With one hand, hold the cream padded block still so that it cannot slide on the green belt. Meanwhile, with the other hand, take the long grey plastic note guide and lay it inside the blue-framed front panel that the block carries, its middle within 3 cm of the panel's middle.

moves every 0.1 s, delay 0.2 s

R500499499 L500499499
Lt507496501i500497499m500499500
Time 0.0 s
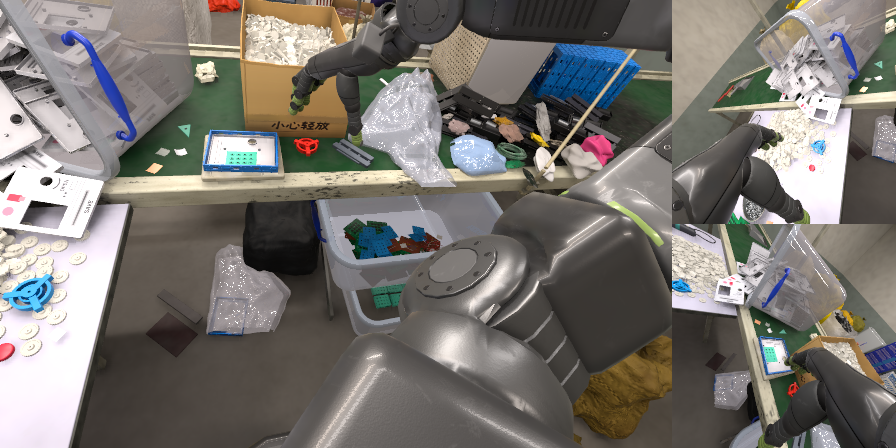C550 R507576364500600500417500556096t515488623i521606624m504606625r487607622l472604602e594511313 L428560285500600500583500445096t515512623i521394624m504394625r487393622l472396602e400534213

Lt537474501i501491496m500491499r500496499
Lt558443487i503475486m500478495r499487495l497496497
Lt551418467i505470479m500461483r496472485l494491493
Lt511411453i505470475m500464479r495469480l490484486
Lt486437463i503484485l491484485
Li501495495m501491491r499491492l494492492
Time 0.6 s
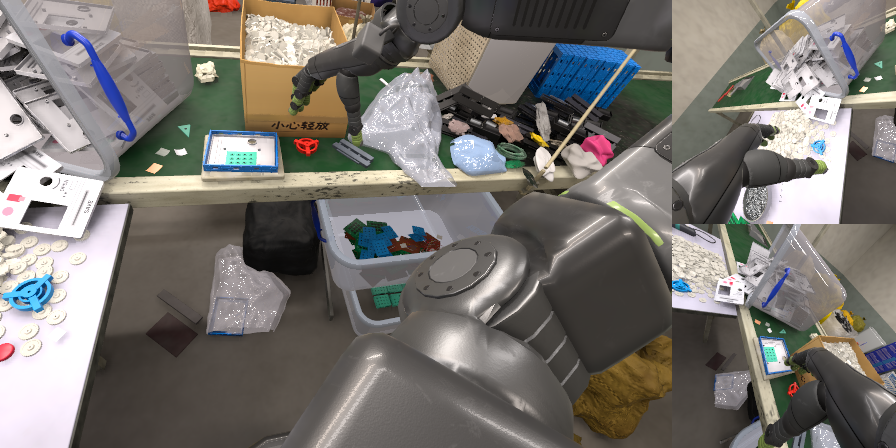C550 R507576364500600500417500556096t515488623i521606624m504606625r487607622l472604602e594511313 L428560285500600500583500445066t579446604i525369610m504362616r485373613l468392600e400533213

Lt487490496i501498498m501499499
Lt495503506i501507507m500530520r501513510l499501500
Lt491511513i502518514m500585516r503561520l502525513
Lt484517516i502525518m501607475r506598492l511565504
Lt476518512i502517511m501578444r506587450l516577471
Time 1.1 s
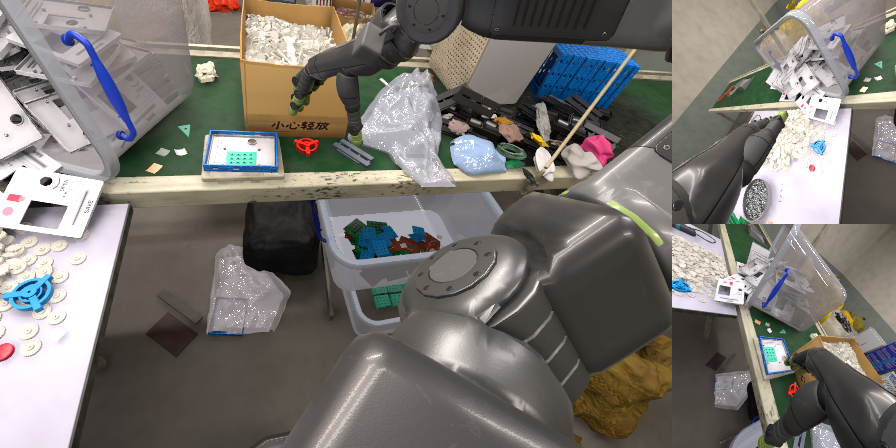C550 R507576364500600500417500556096t515488623i521606624m504606625r487607622l472604602e594511313 L428560285500600500583500445022t558401580i527363604m504365617r483366607l462384593e400533213

Li501511506r504544439l511551452
Li500507503l507516461
Lt498502500m500500493
Lt500502500i500504501m500499495l501499495
R501499502500503500500t500506501i500494501m500494500r500494500l500496502 L501501503501502500500m500499496l501499496e501498501
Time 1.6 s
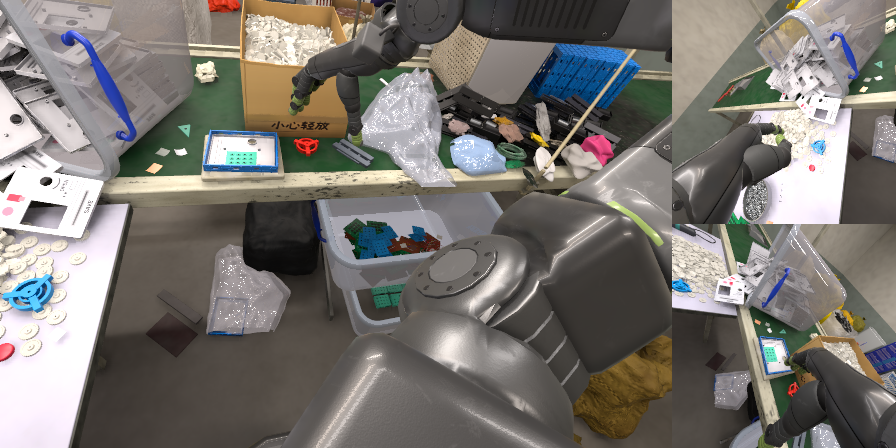C550 R507576364500600500417500556096t515488623i521606624m504606625r487607622l472604602e594511313 L428560285500600500583500445000t533420595i529388621m505461569r490463560l477463559e400533213

R504500507500508501500t500511501i500489501m500488500r500488500l500491504 L504504510502506501500l501500498e502493500
R507502514500514501500t500511501i500488501m500488500r500488500 L507508519503510501500l500500499e504488501
R510504520501518501500t500512500i500488500m500488500r500488500 L509511527504512501500l500500499e506488505
R512507525500520501500t500512500i500489500m500488500r500488500l501495503 L511515533504513502500
R513507528500520501500t500512500i500489500m500488500r500488500l501491503e490494505 L512516537505514502500
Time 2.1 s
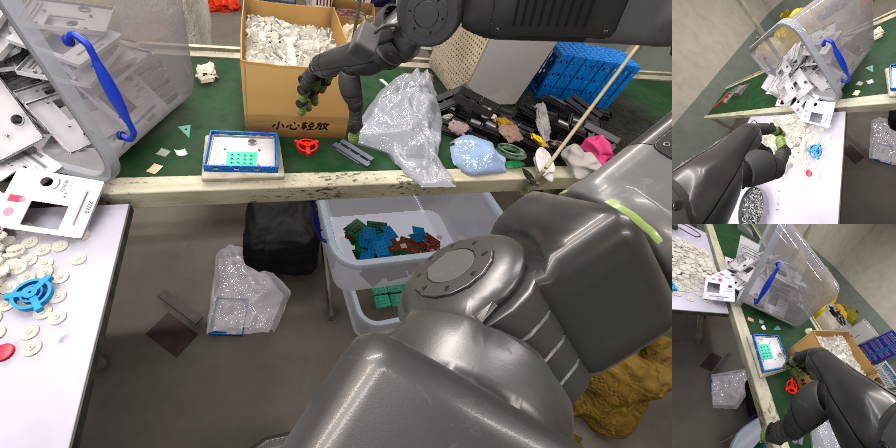C550 R509577368499600500425499566080t515499624i521594626m504595625r488595622l472596606e591506313 L430563291499600502578502437000t533422595i529391621m505460564r490463559l478463555e401530214

R513508529500520501500t500512500i500489500m500488500r500488500l501487503e493500509 L513519538505514502500
R513510528501520501500t500505500i500498500m500499500r500495500l500490501e490498511 L513520538505514501500
R513511527501520501500t501516498i500493499m500497499r500496500l500492500e486494512 L513521538505515502500
R513512527500520501500t500501500i500497500m500497500l500498500e485496513 L512522537505515502500
R513513526500520501500t500506500i500494500m500496500l500498500e486500515 L511523536505514502500
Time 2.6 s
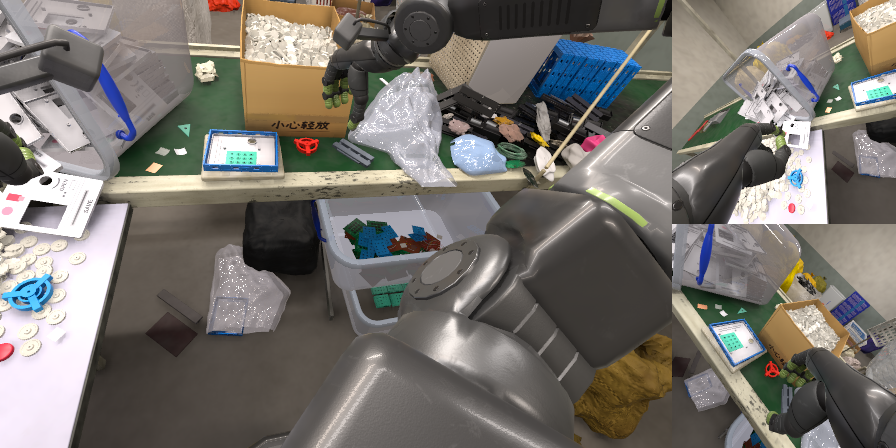C550 R516582383497600500453498588051t515514624i521580626m504581625r488579622l473582609e585503316 L436572310497599510560509421000t533422595i529391621m505460564r490463559l478462554e404537223

R513515526501521501500t501514497i500490499m500492499 L511525536505514501500
R512516525501521502500t500498500i500501500m500499500 L511525536506514501500
R512518524500520502500 L511527534506514502500
R511520522500520501500 L510528533505514502500e511521516
R511522520500521501500 L510530532505514502500e512521515
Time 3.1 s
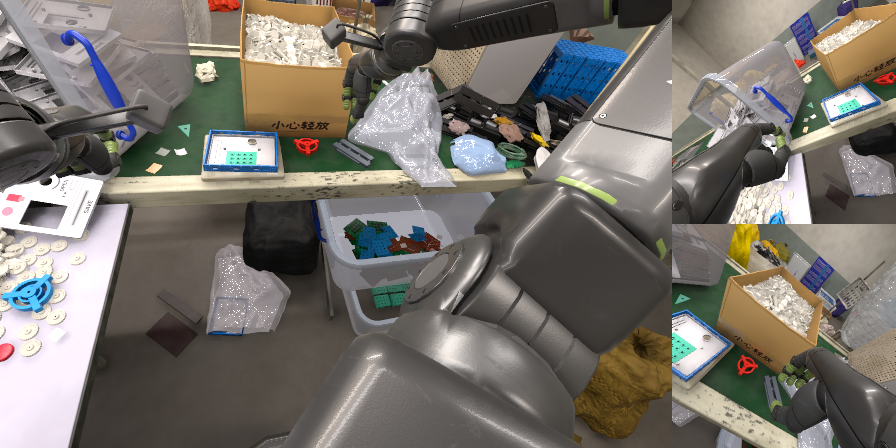C550 R522590396495600502487498599034t516525623i521573625m504575625r488578622l473579609e579506325 L441584329498598518539518409000t533422595i529391621m505460564r490463559l478462554e409547232

R509525518501520501500 L509530531505514502500e513528515
R508526516501520501500 L508532530506514502500
R507529513500520501500 L507534529505514501500
R506529510500521501500 L507535528505515501500
R504529506500520501500 L506534524505515502500
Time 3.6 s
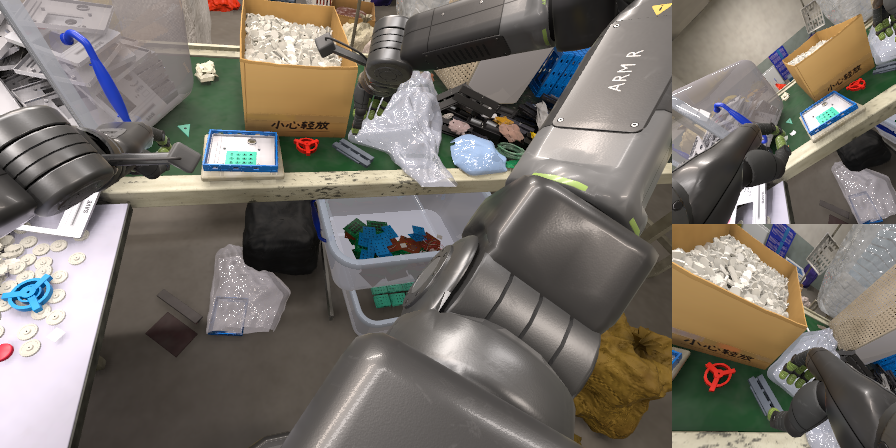C550 R527603406494600503522498597044t515518624i521577625m504577625r488578622l473579609e576517336 L446600346500597526515526404000t533422595i529391621m505460564r490463559l478462554e415559239

R502526504501520501500 L505531520506514502500e518526510
R501521502501518501500 L503525515505512501500e517524508
R501515499500516501500 L502519511504511501500
R501508498500511501500 L501511506503507501500
L501504501502503501500
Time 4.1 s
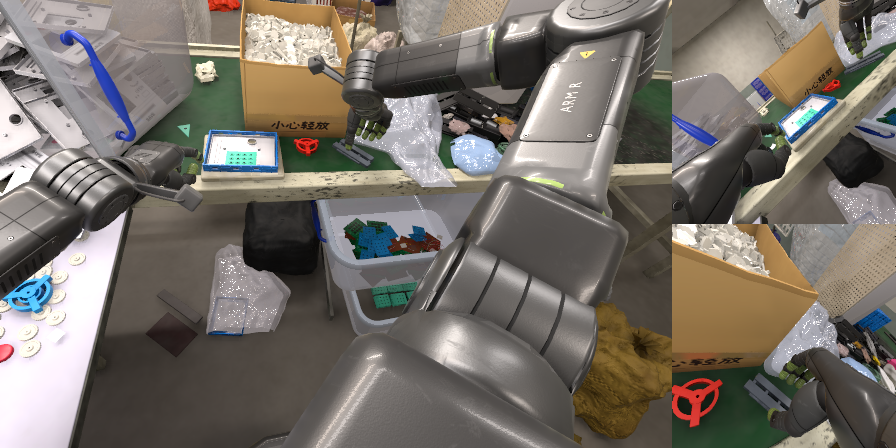C550 R528617410493600506554499584044t515517624i521577625m504577625r488578622l473579609e574533344 L448616357504595532491532406000t533422595i529391621m505460564r490463559l478462554e423571243

R500499499
hold
hold
L500499499
hold
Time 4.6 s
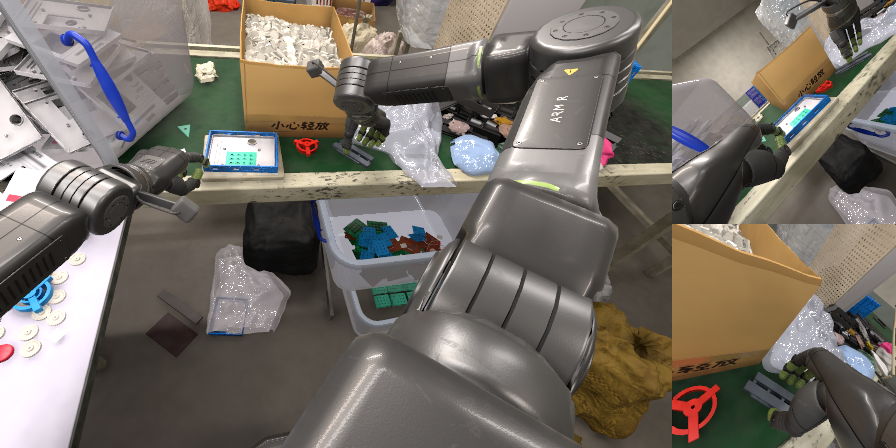C550 R528619410493600506560499580044t515517624i521577625m504577625r488578622l473579609e574535344 L448618359505594534486534407000t533422595i529391621m505460564r490463559l478462554e423571244

R500497498
hold
hold
R501498498
hold
hold
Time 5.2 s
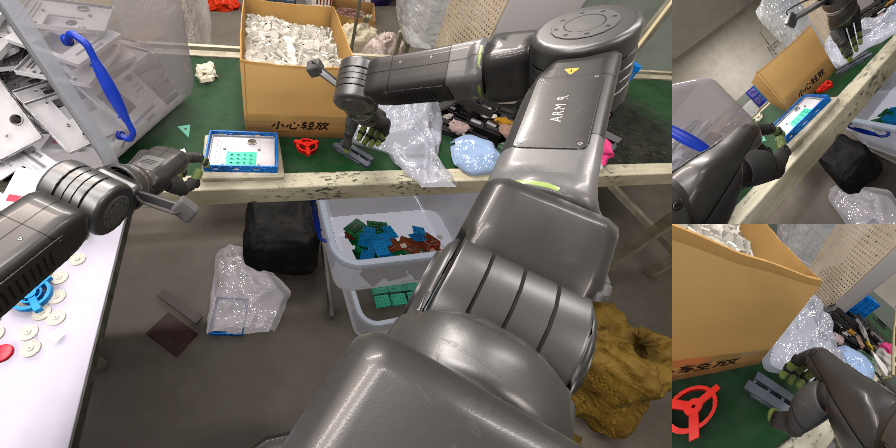C550 R528618410493600506560499580044t515517624i521577625m504577625r488578622l473579609e574535344 L448618359505594534486534407000t533422595i529391621m505460564r490463559l478462554e423572244

L500499499
L501502501
L502506503
L502512503
L500515500
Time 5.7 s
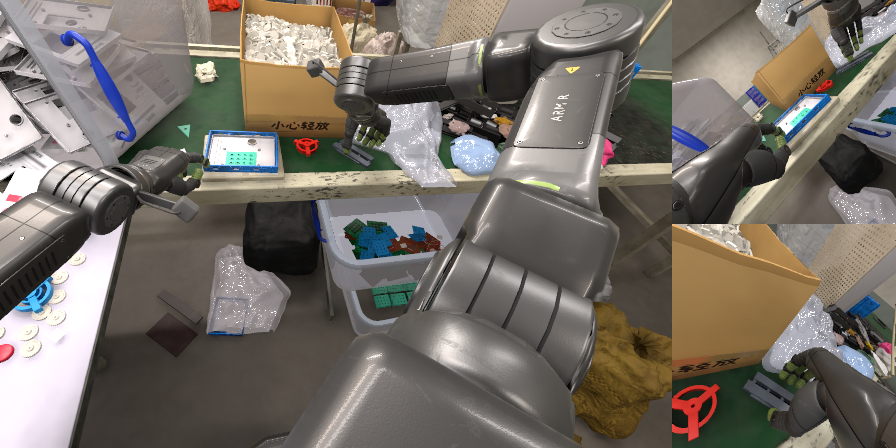C550 R528618409493600506560499580044t515517624i521577625m504577625r488578622l473579609e574535344 L449619360505594534486534407000t533422595i529391621m505460564r490463559l478462554e425572245

L500514498
L501510498
L501506499
L500504499
hold
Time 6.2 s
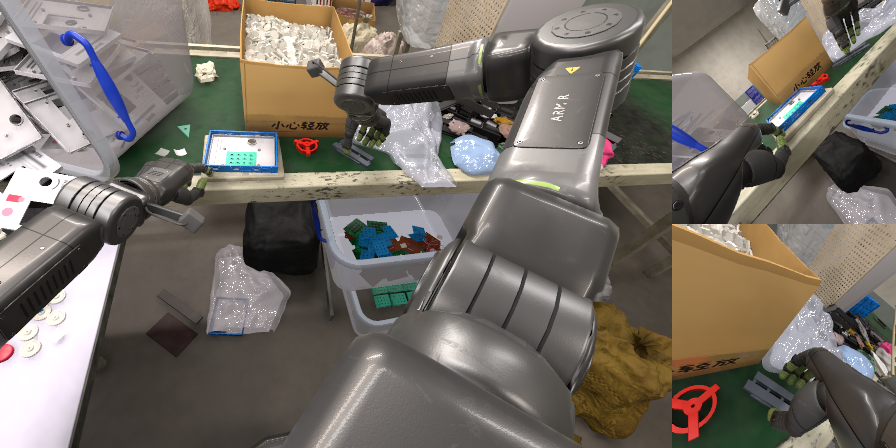C550 R528618409493600506560499580044t515517624i521577625m504577625r488578622l473579609e574535344 L449626360505594534486535407000t533422595i529390621m505460564r490463559l478462554e427576245

Li499501501
L500501499499500500500i499502501
hold
hold
Li499504502
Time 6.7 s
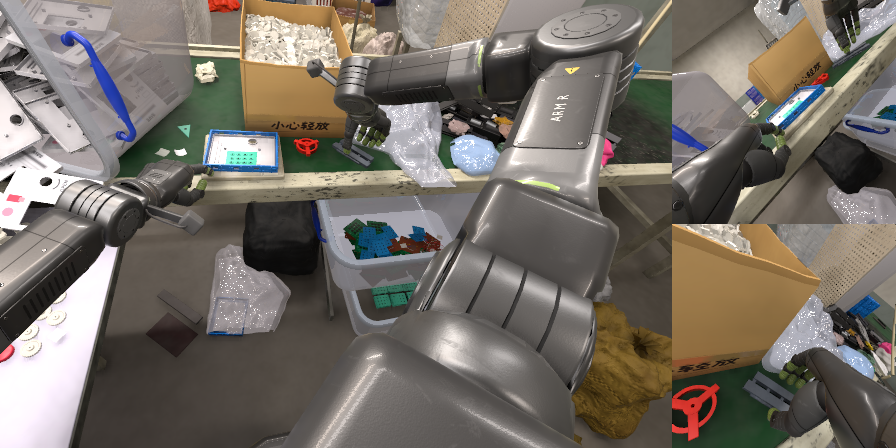C550 R528618410493600506560499580044t515517624i521577625m504577625r488578622l473579609e574535344 L449626360505594535486535407000t533422595i529388621m505460564r490463559l478462554e427576245

R500500500 L501501498
R500502501
R501504501
R501503502 Li500504501
R501503501
R501504500 Li500504501
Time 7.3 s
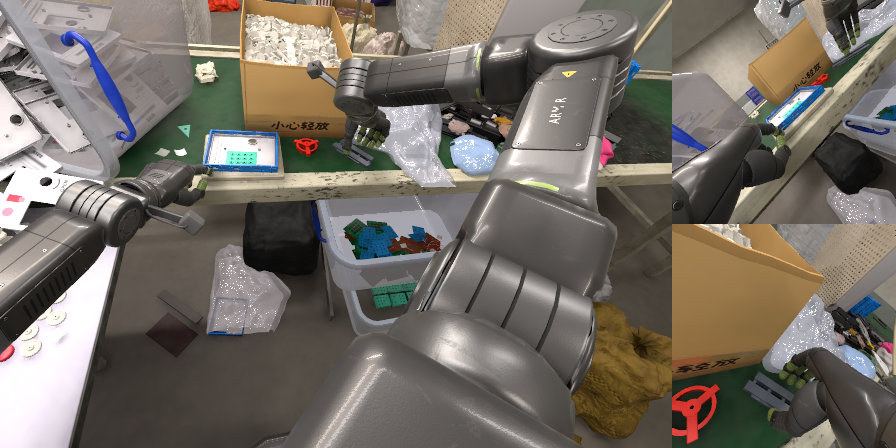C550 R528620410493600506560499580044t515517624i521577625m504577625r488578622l473579609e574537345 L449626360505594535486535407000t533422595i528388621m505460564r490463559l478462554e427577245

R501504499 Li500505502
R500504499e499503501 L500501498i500506502
R500503499
R500503499
R500503499 Li500506502
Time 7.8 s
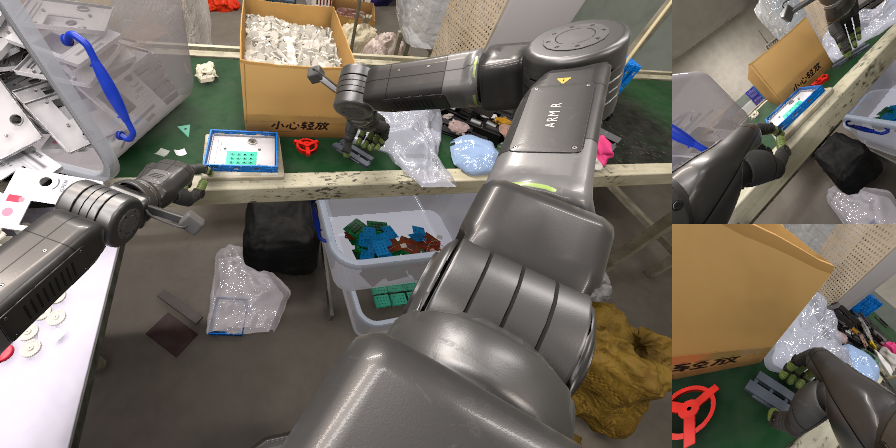C550 R528622411493600506560499580044t515517624i521577625m504577625r488578622l473579609e574539345 L449626360505594535486535407000t533422595i529389621m505460564r490463559l478462554e427577245

R500503499
R500498499
R500498498
hold
hold
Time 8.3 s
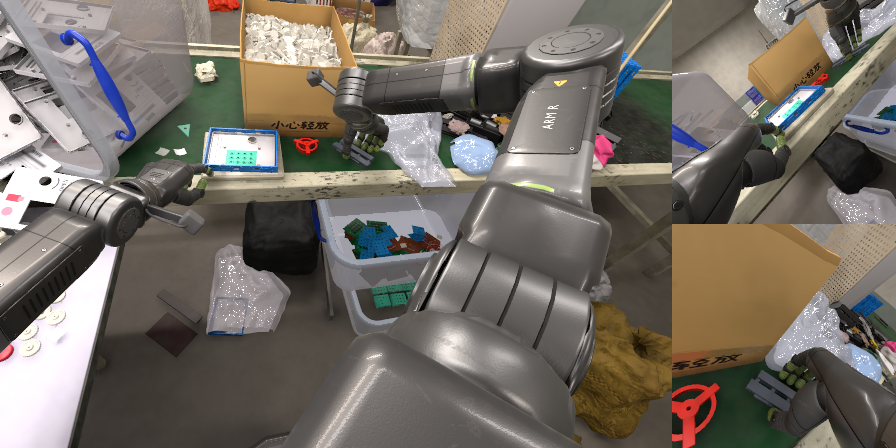C550 R529623411493600506560499580044t515517624i521577625m504577625r488578622l473579609e574539345 L449626360505594535486535407000t533422595i529390621m505460564r490463559l478462554e427576245

Li500506503
hold
Rt500501500i500499500m500499500r500499500l500499500
Rt500502500r500494500l500495500 Li500505502
Rt500506500i500497500m500499500l500494500 Li500504501
Rt500511498i500494499m500497499r500495500
Rt501511498i500494499m500496499r500497500l500497500
Rt501508498i500495499m500496499r500497500l500497500 Li499506502
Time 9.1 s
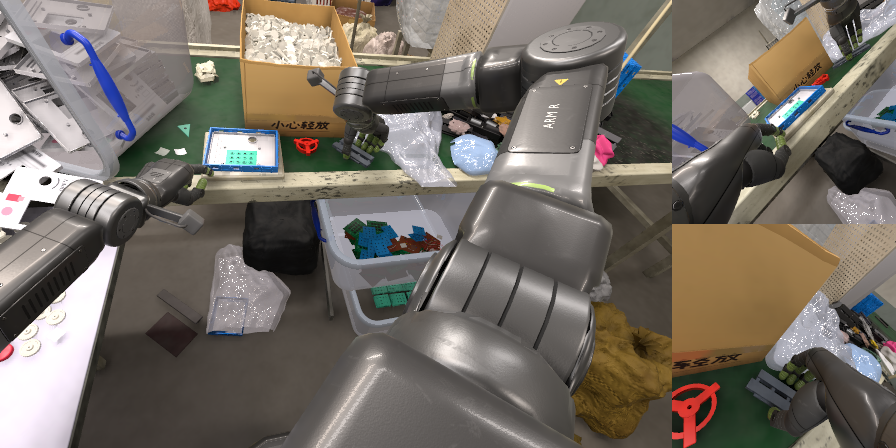C550 R529623411493600506560499580040t515521624i521575625m504576625r488572622l473574609e574539345 L449626360505593535486535408000t533422595i529390622m505460564r490463559l478462554e427576245

Rt501507499i500494499m500497500
Rt500507499
Rt500508499i500494499m500498500r500498499l500499500
Ri500493499m500497500l500498500
Rt500509498
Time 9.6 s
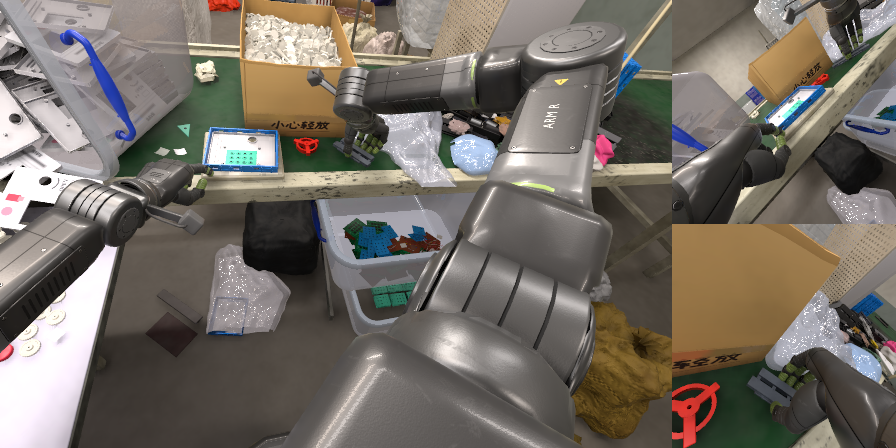C550 R529623411493600506560499580031t516526623i521572625m504572624r488570622l472571609e574539345 L449626360505594535486535407000t533422595i529390621m505460564r490463559l478462554e427576245

Rt500510498l500498500
R500497499r500499500 Li499507502
R500493499i499493499l500499500
R498487498500499500500m500497500
R492478496500495500500
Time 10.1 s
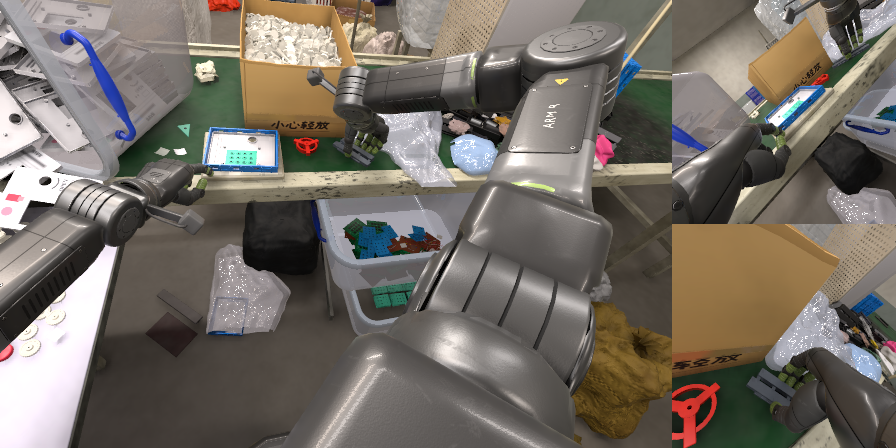C550 R528622411493600506560499580030t516526624i521571625m504571625r487570622l472568609e574539345 L449626360506594535486535408000t533422595i529390621m505460564r490463559l478462554e427576245

R482472493500491500500 Li500506502
R469471489500488500500
R459474487500486500500e494498503
R454479485500484500500e489501506
R452483484500484500500e483495507
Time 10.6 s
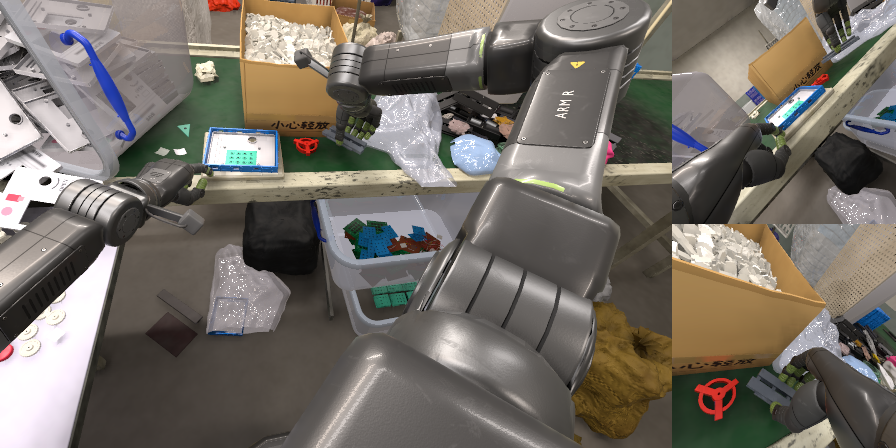C550 R517611407492600505546499589030t515526624i520571625m504571625r487570622l472568609e572533345 L449626360505594535486535407000t533422595i529390621m505460564r490463559l478462554e427576245

R452486484500485500500e477488507
R451488484500485500500e471483507
R450491484499484501500e469482506
R450493483499484501500
R450497483500485501500
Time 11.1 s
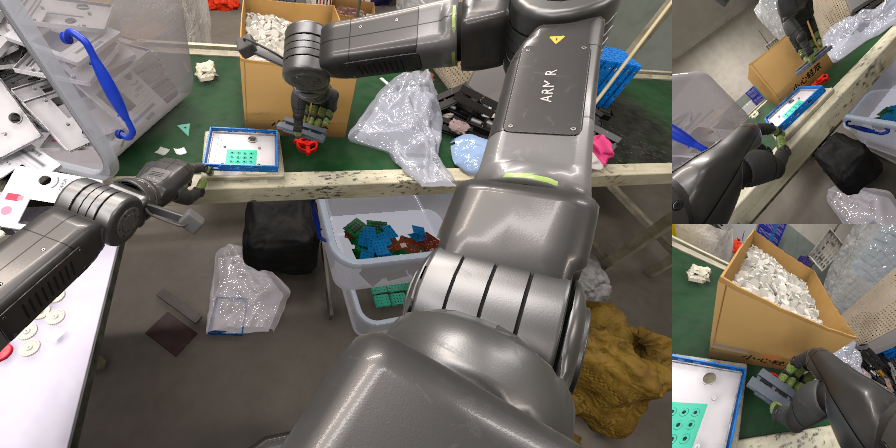C550 R492604399492600502520499598030t515526624i520571625m504571625r487570622l472568609e560526348 L449626360505594535486535407000t533422595i529390621m505460564r490463559l478462554e427576245

R452502484500485501500
R459509486500484501500
R469514490500485501500
R483518494500487501500
R494516497500490501500
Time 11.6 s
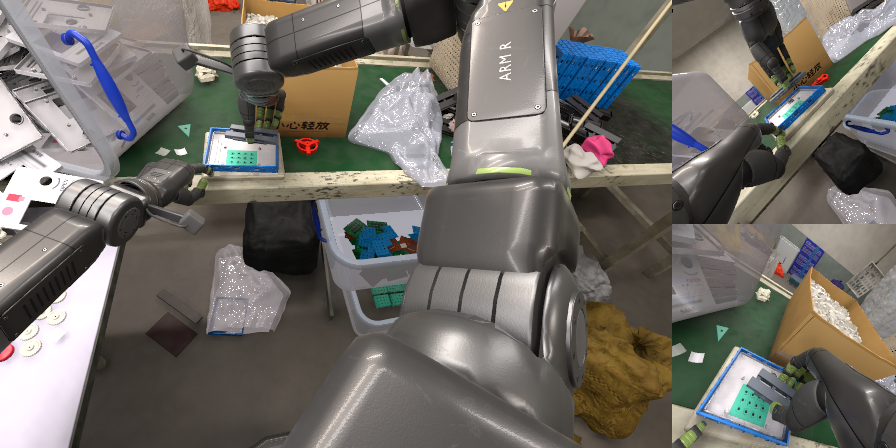C550 R470608392492600499493500600030t515526624i520571625m504571625r487570622l472568609e544522350 L449626360506594535486535407000t533422595i529390621m505460564r490463559l478462554e428576245

R500509499t499510498i500493499m500497499
hold
hold
hold
Li499505502
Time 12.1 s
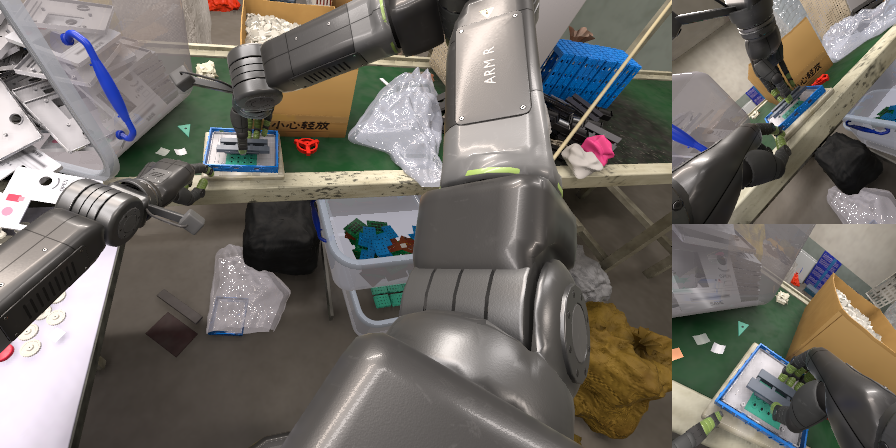C550 R468612391491600498484500599030t515526624i521570625m504570625r487570622l472568609e543524351 L449626360505594535486535407000t533422595i529390621m505460564r490463559l478462554e427576245

hold
R501499499
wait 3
R500500499
R499502498
R499504497
R499505498t501511497 Li500506502
R500505499
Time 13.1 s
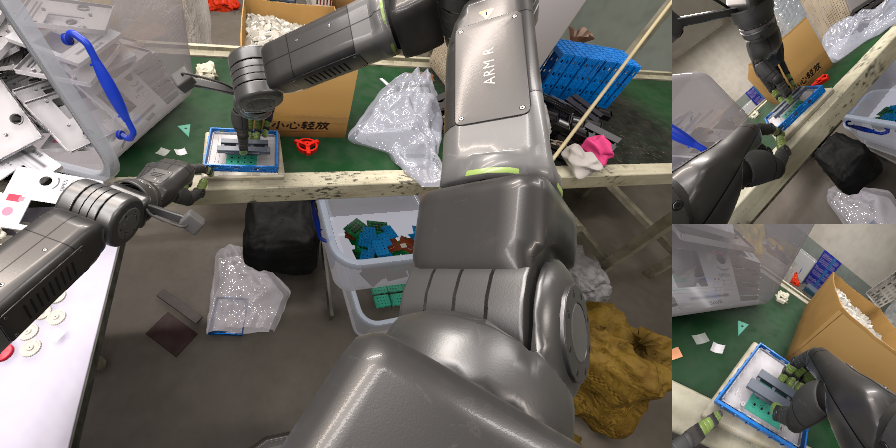C550 R468613391491600498484500599030t514525624i521570625m504570625r487570622l472568609e543524351 L449626360505594535486535407000t533422595i529390621m505460564r490463559l478462554e427576245

R500504499501500500500
R500504499
R500503499
R500502499
hold
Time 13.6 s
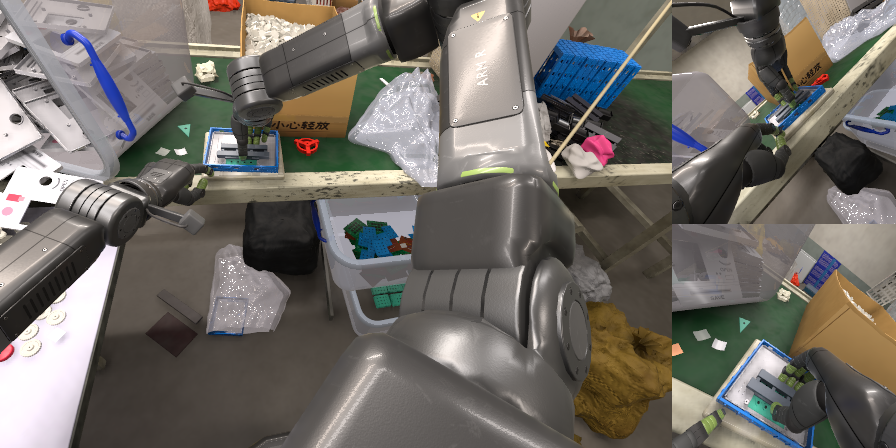C550 R468616391491600499484500599030t515526624i521570626m504570625r487570622l472568609e541526352 L449626360505594535486535407000t533422595i529390621m505460564r490463559l478462554e428576245

R500499499
hold
Li499506503
hold
hold
Li499507502
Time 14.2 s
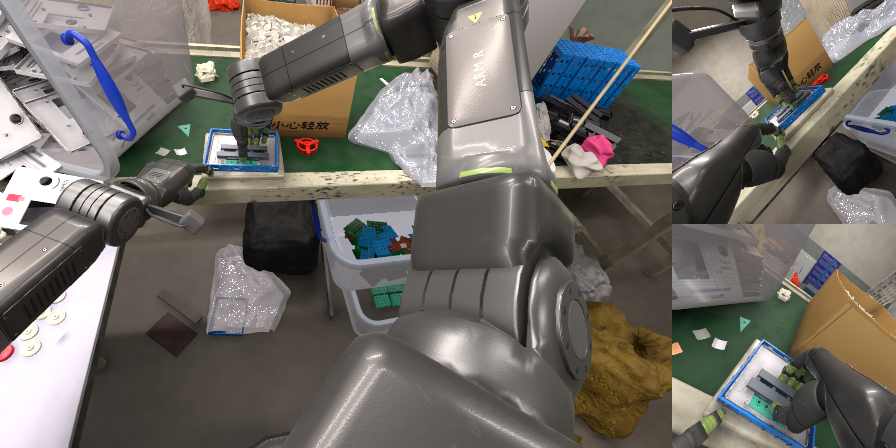C550 R468617391491600499484499599030t515526624i521571626m504570625r487570622l472568609e541526352 L449626360506593535486536408000t533422595i529390622m505460564r490463559l478462554e427576245

Rt501510498m500497498 Li499508502
R501498498t500505499i500497499m500498499r500499500
Rt500499500i500501500m500500501r500501500 Li500505502
R500498499m500501501l500501500 Li500506502
Rt500499500i500502500m500502500r500502500l500502500
R500495499t500498500i500502500m500503500r500503500l500503500 Li500505501
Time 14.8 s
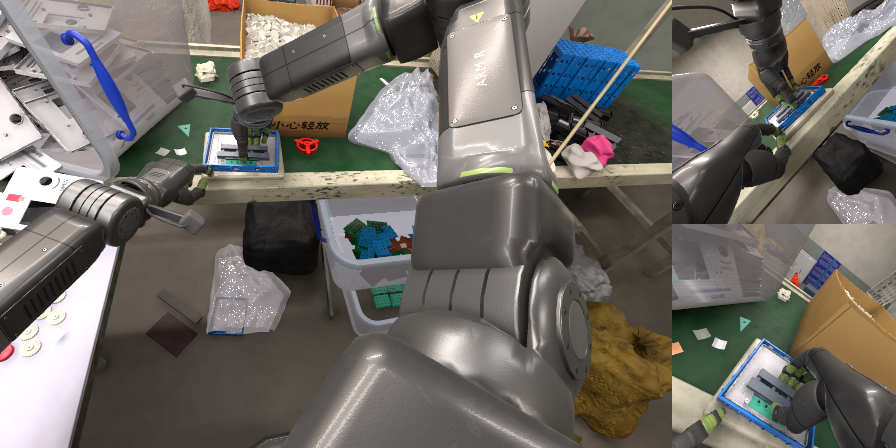C550 R468616391491600499484499599032t515524624i521572626m504571626r487571622l472568609e541526352 L449626360506593535486536408000t533422595i529390622m505460564r490463559l478462554e427576245

R501490499t500497500i500503500m500504500r500504500l500504500 Li500505501
R502481499t500494500i500504500m500504500r500505500l500509500
R504472498
R508464497
R513460496t500498501
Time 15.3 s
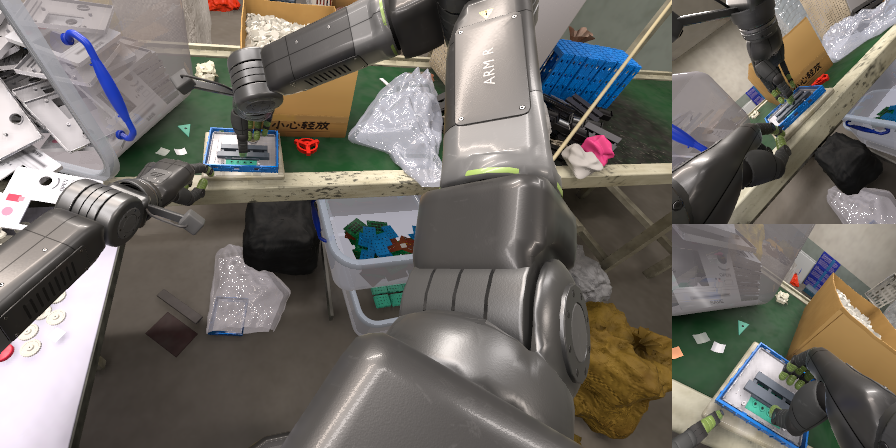C550 R469610391491600499484499599042t515519624i521576626m504576625r487576622l472577609e545523350 L449626360506594535486535407000t533422595i529390621m505460564r490463559l478462554e428576245

R519460496 L500498498
R524462494 L500493498i499506502
R527467494 L501482494
R528472493 L502468487
R526479493 L502462479i500498500
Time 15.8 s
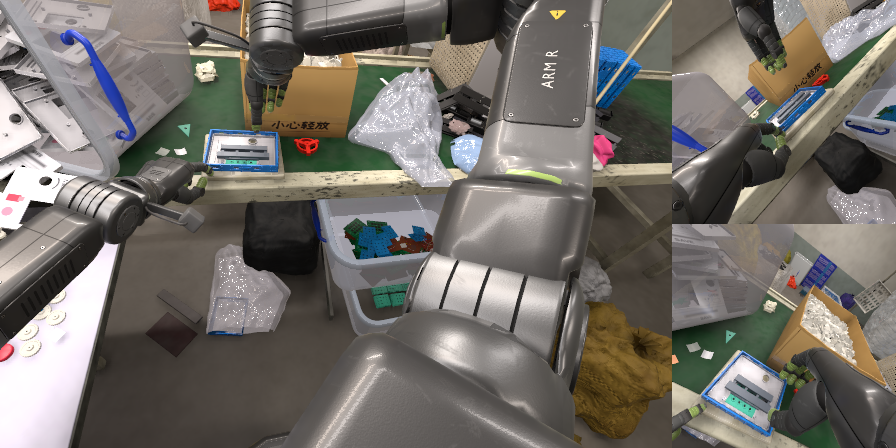C550 R478591389491600499484499599045t515517625i521577626m504577625r487577622l472579609e562522346 L449623360505594534486534407000t533422595i528395623m505460564r490463559l478462554e426575245

R521485494 L503468474i501495499
R513492496 L503481478
L502492489i500497499
R501499499500500499500 L500497497
hold
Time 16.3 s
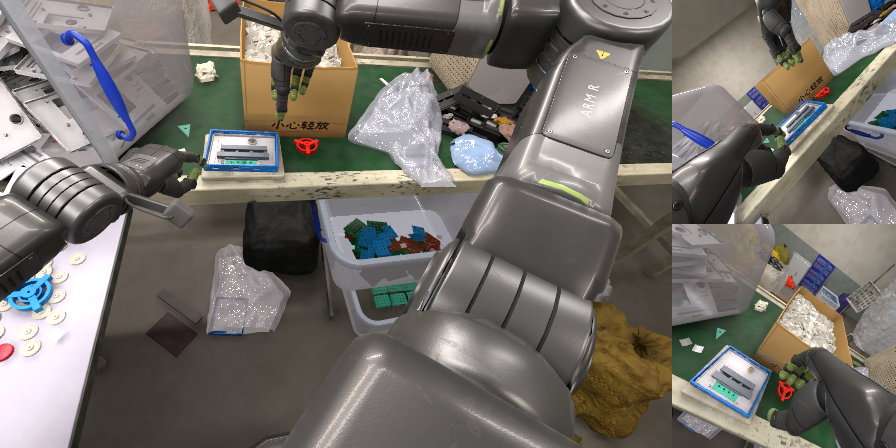C550 R487585387491600499484499599045t515517625i521577626m504577625r487577622l472579609e572529344 L450611351505594534486535407000t533422595i529391622m505460564r490463559l478462554e416570238

hold
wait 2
L501498498
L501498497
hold
R500498498
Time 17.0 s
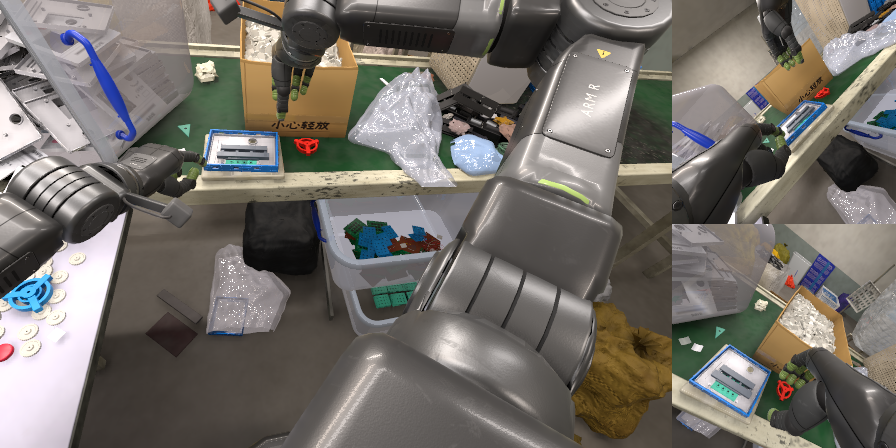C550 R487585387491600499484500599045t515517625i521577626m504577625r487577622l472579609e572528343 L450611351505594534486534407000t533422595i529390622m505460564r490463559l478462554e416570238

hold
hold
hold
hold
hold
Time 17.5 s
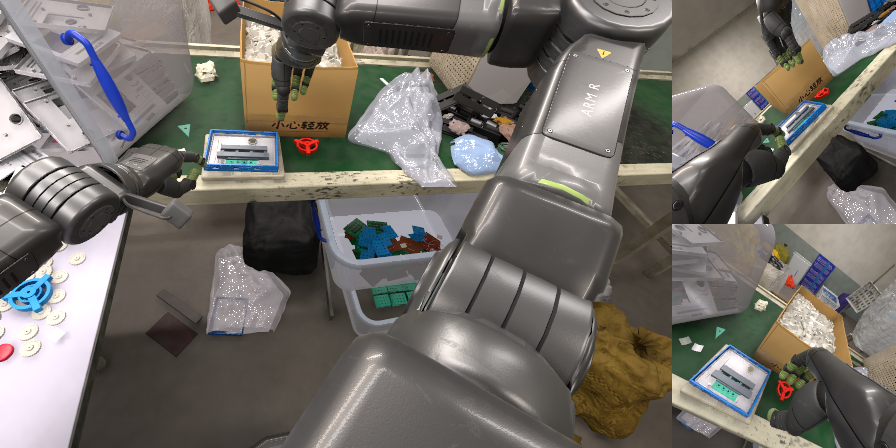C550 R487585387491600499484500599045t515517625i521577626m504577625r487577622l472579609e572528343 L450611350505594534486534407000t533422595i529390622m505460564r490463559l478462554e416570238

hold
hold
hold
hold
hold
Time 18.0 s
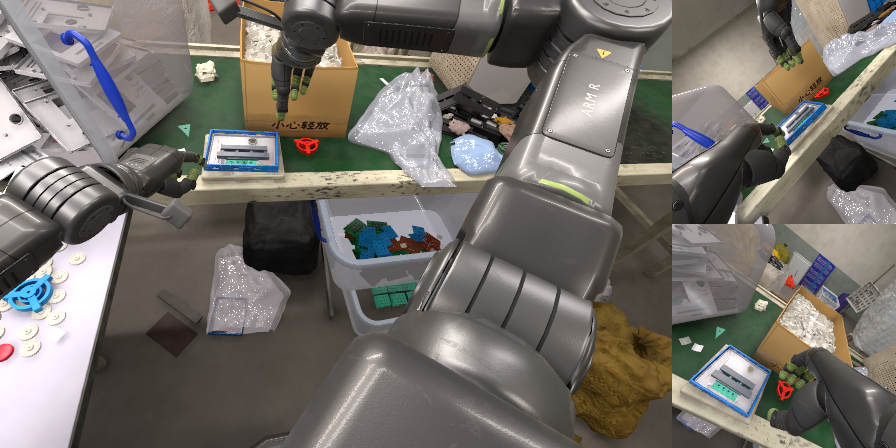C550 R487585387491600499484500599045t515517625i521577626m504577625r487577622l472579609e572528343 L450611350505594534486534407000t533422595i529390622m505460564r490463559l478462554e416570238

done
